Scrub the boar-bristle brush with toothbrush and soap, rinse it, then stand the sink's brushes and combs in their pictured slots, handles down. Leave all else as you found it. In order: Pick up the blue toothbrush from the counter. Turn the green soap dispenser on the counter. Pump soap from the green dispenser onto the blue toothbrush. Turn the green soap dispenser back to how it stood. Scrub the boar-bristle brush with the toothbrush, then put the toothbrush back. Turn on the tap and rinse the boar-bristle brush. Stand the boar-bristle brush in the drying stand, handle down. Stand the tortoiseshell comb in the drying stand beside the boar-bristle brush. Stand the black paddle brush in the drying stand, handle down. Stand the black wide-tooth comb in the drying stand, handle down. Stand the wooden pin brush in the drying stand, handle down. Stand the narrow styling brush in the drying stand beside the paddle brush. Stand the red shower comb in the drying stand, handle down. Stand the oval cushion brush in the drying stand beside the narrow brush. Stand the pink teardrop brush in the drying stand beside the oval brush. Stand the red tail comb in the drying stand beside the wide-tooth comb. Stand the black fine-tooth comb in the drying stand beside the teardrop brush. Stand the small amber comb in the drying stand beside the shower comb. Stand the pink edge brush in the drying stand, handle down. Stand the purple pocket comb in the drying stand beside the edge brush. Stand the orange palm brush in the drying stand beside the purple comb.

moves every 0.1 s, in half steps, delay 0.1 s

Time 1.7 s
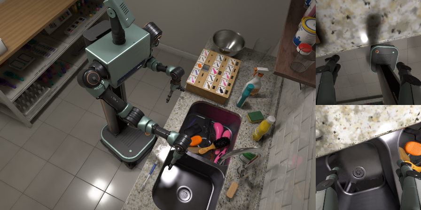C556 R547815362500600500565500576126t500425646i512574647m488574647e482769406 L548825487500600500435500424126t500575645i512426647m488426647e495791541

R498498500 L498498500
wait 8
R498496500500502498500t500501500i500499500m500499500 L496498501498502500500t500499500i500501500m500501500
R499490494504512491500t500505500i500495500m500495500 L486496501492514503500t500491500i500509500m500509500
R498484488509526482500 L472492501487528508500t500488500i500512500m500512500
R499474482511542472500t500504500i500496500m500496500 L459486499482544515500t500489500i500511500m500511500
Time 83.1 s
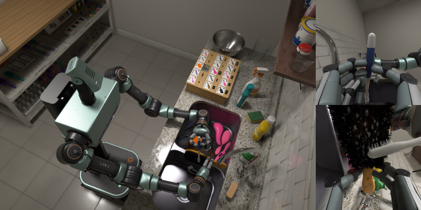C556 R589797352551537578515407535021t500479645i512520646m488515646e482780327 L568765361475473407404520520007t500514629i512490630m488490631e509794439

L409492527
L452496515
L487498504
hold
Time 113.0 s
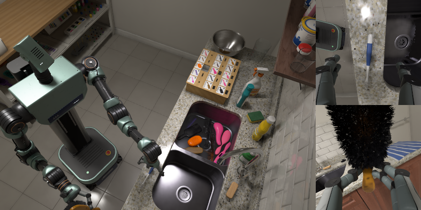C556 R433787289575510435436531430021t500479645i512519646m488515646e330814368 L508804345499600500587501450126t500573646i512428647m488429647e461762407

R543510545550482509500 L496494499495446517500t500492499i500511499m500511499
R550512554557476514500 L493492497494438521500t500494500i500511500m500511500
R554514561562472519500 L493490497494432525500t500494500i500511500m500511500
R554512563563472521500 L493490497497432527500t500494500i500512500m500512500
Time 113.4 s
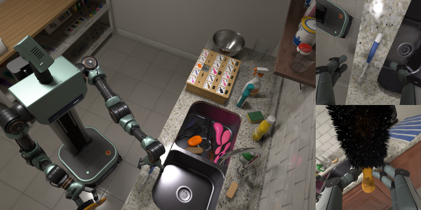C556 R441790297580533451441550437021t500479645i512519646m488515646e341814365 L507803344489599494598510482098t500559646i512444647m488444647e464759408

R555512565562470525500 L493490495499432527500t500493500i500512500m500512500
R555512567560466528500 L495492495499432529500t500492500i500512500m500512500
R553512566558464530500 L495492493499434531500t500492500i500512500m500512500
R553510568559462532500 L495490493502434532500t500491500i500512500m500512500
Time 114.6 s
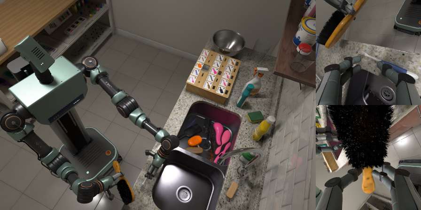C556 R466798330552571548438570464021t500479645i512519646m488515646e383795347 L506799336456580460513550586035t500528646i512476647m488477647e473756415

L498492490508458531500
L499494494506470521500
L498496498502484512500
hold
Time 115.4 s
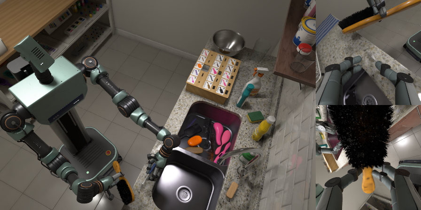C556 R466798330552571547438570464021t500479645i512519646m488515646e383795347 L506797333453572449472542586031t500525646i512476647m488477647e474758417

B515501509
L500500502 B524502515
L502502502 B533502520
B540503524
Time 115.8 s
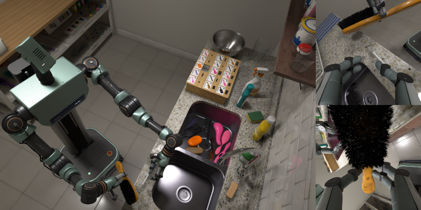C556 R472797329551571549439570463021t500479645i512519646m488515646e389795345 L512797334454572448470542585031t500525646i512476647m488477647e479757416

B547503528
B553504532
B556504534
B560506537
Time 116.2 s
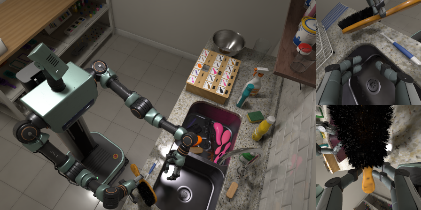C556 R496798326547571552442570458021t500479645i512519646m488515646e411795336 L535797334458572445463542583031t500525646i512476647m488477647e495757414

B561506537
B562506538
B562505538
B560505537
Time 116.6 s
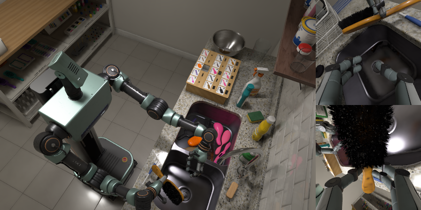C556 R528798327541571557447570452021t500479645i512519646m488515646e443795327 L566797339464572441454542578031t500525646i512476647m488477647e518757414

B556504534
B552504532
B548504529
B543504526
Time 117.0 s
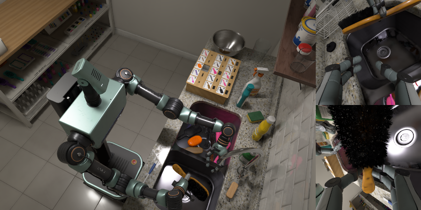C556 R557798330535571561452570447021t500479645i512519646m488515646e472795321 L594798345470572437447542574031t500525646i512476647m488477647e538758416

B534502521
B526501516
B517501510
B509501505
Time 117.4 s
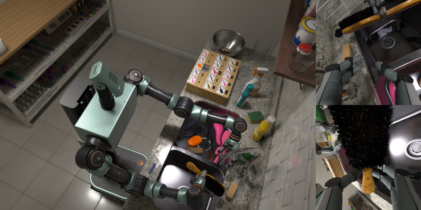C556 R577798333531571563455569444021t500479645i512519646m488515646e491795320 L612798351474572436442542570031t500525646i512476647m488477647e551758418

hold
hold
hold
hold
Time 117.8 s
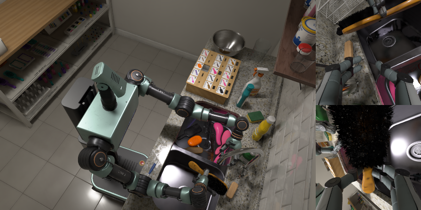C556 R578798334531571563456570443021t500479645i512519646m488515646e494795320 L614797352475572435442542569031t500525646i512476647m488477647e553758418

hold
hold
hold
hold
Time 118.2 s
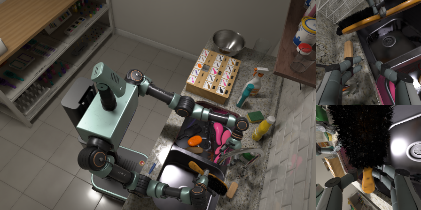C556 R579798334531571563456570443021t500479645i512519646m488515646e494795319 L614798352475572435442542570031t500525646i512476647m488477647e553758418

hold
hold
R488512523509498504500 L496494499502488510500
R478530545516496509500 L497488496504474520500
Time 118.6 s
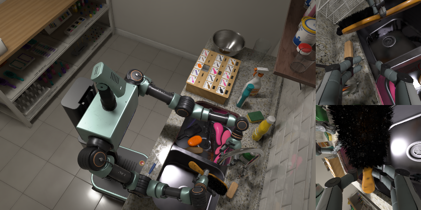C556 R578798334531571564456570444021t500479645i512519646m488515646e494795319 L614797352475572435441542569031t500525646i512476647m488477647e553758418

R479560563517488515500 L499484492507458529500
R486582570516480521500 L500482490509448537500
R483598572513478526500 L502480487508444541500
R474596568507482527500 L502480489506442542500
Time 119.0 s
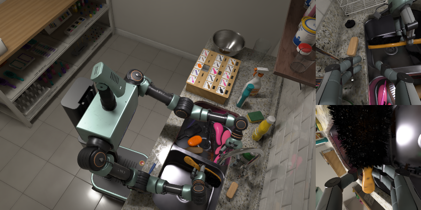C556 R575812347515565575452571448021t500479645i512519646m488515646e493797325 L615794350480571432415522548031t500525646i512476647m488477647e552761418

R470580560504486522500 L500480490506442542500
R472558548503490516500 L498480488506442542500
R482528526 L501478486503444540500
R492510510 L503478485504442542500
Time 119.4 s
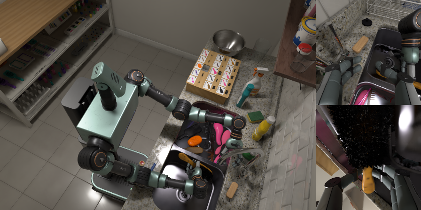C556 R570827359498563578447565446021t500479645i512519646m488515646e493797332 L616791347488569429401493511031t500525646i512476647m488477647e550766418

L505480485502440542500
L505480483499440541500
L507480484497440539500
L507478484497438539500
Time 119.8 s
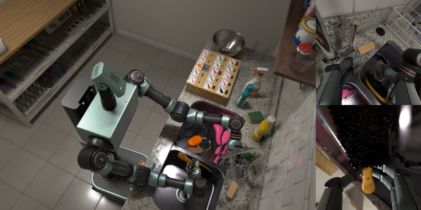C556 R569828359498563577447565446021t500479645i512519646m488515646e493798333 L618787344499568426412465469031t500525646i512476647m488477647e548769416

L510480486495440538500
L509478484491438538500
L512480486489438539500
L514480485489438539500
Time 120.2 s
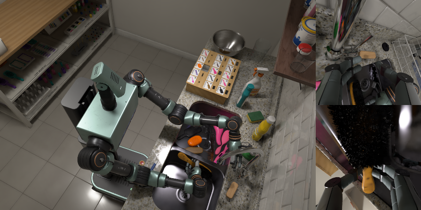C556 R569828359498563577447565446021t500479645i512519646m488515646e493798333 L621783341512566426445442440031t500525646i512476647m488477647e545773414

L515482483489438539500
L517480481486438537500
L518480478486438535500
L520482478486436533500
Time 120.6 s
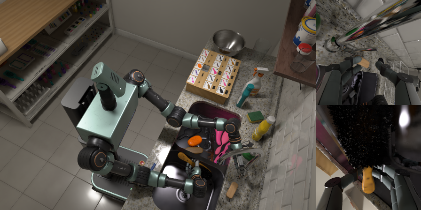C556 R569828359498563577447565446021t500479645i512519646m488515646e493798333 L625779337527565429491428431031t500525646i512476647m488477647e543773410

L524484477486436533500
L527486479485438531500
L525488483487448529500
L523492492490462522500
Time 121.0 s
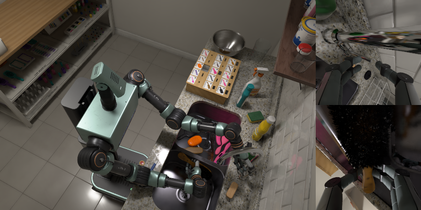C556 R569828359498563577447565446021t500479645i512519646m488515646e493798333 L631777332541567438537425444031t500525646i512476647m488477647e542769405

L514494497494478511500
hold
L496498501500498500500
hold
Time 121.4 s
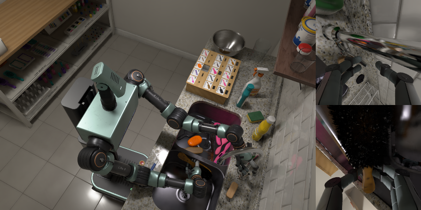C556 R569828359498563577447565446021t500479645i512519646m488515646e493798333 L634776332544568441549427453031t500525646i512476647m488477647e543765403

hold
L498510500
L498524502
L498542502
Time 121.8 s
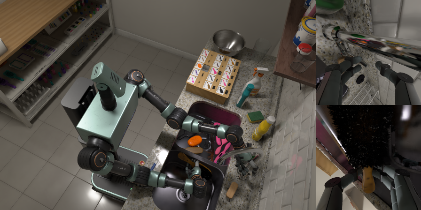C556 R569828359498563577447565446021t500479645i512519646m488515646e493798333 L633778331544568441550427453031t500525646i512476647m488477647e542765403

L496548503
L489536504
L483516507
L475506511
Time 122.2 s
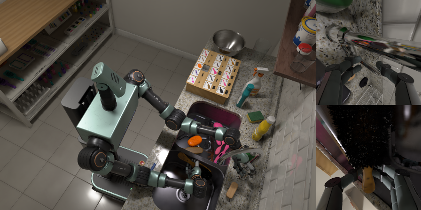C556 R569828359498563577447565446021t500479645i512519646m488515646e493798333 L633786332544568441549427453033t500527646i512476647m488477647e541769404

L472502511t500498499
L475498509t500497499
L481498506
L487498504
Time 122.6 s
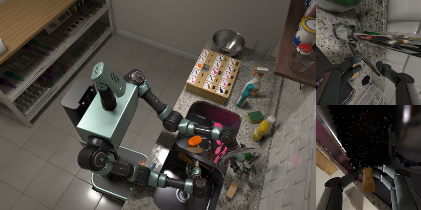C556 R569828359498563577447565446021t500479645i512519646m488515646e493798333 L629786334544568441550427453033t500526646i512476647m488477647e537774404

Lt500497499
hold
hold
hold
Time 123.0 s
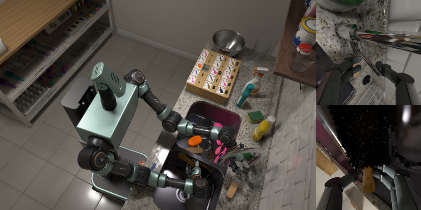C556 R569828359498563577447565446021t500479645i512519646m488515646e493798333 L628787334544568441550427453032t500525645i512476647m488477647e537776404

hold
R498500498 Lt500498500
R499502494
R502504489
